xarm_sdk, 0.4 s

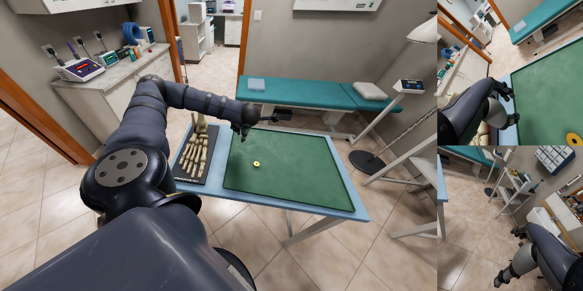R 384 -492 285, 0 0 -100, 99 -17 0, 96, tips 15 -12 123, 21 106 124, 4 106 125, -13 107 122, -28 104 102. L 500 377 112, 0 0 -100, -59 -81 0, 33, tips 16 -23 125, 24 -70 125, 6 -71 125, -10 -40 66, -22 -39 59. Base. Head 51 48. Camera 100 61 591, 43 52 -74, 77 -63 0
right.set_servo_cartesian([383.8, -492.1, 284.7, 179.9, -0.2, 80.2])
right.set_gripper_position(850)
right.move_thumb(14.9, -12.1, 123.1)
right.move_index(21.1, 105.7, 124.2)
right.move_middle(3.9, 106.3, 125.3)
right.move_ring(-12.5, 106.7, 121.6)
right.move_little(-28.2, 104.4, 102.2)
left.set_servo_cartesian([499.8, 377.1, 112.3, -179.7, 0.0, -36.4])
left.set_gripper_position(290)
left.move_thumb(15.5, -22.9, 124.5)
left.move_index(24.0, -70.4, 125.2)
left.move_middle(6.1, -70.8, 125.0)
left.move_ring(-10.1, -40.3, 65.8)
left.move_little(-21.7, -39.1, 59.2)
base.move(0.0, 0.0, 0.0)
head.move(50.6, 47.6)

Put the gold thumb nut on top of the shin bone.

right.set_servo_cartesian([383.8, -492.3, 284.9, 179.9, -0.3, 80.3])
right.move_thumb(14.9, -12.0, 123.1)
left.set_servo_cartesian([498.0, 280.0, 72.2, -180.1, 0.1, -31.7])
left.set_gripper_position(287)
left.move_thumb(15.7, -23.4, 124.6)
left.move_index(23.9, -70.4, 125.1)
left.move_ring(-10.1, -40.3, 65.3)
left.move_little(-21.4, -39.2, 59.1)
head.move(50.5, 47.6)
